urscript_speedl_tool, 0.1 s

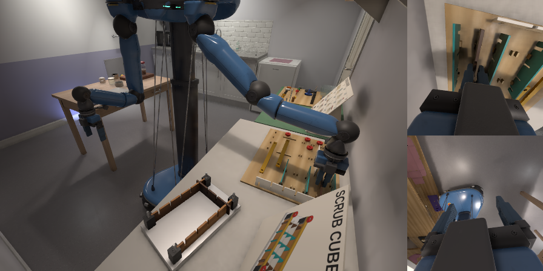R -554 519 825, 0 100 0, -90 0 43, 94. L 459 527 519, 0 100 0, -86 0 51, 13. Base. Camera 1400, 1 53 85, 100 -1 0

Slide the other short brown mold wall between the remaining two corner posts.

speedl(in_tool([0.000, 0.000, 0.000, 0.00, 0.00, 0.00]), a=5) # right
rq_move(0) # right
speedl(in_tool([0.001, 0.001, 0.007, 0.00, 0.00, 0.00]), a=5) # left
rq_move(220) # left
set_base([0.000, 0.000, 0.00])
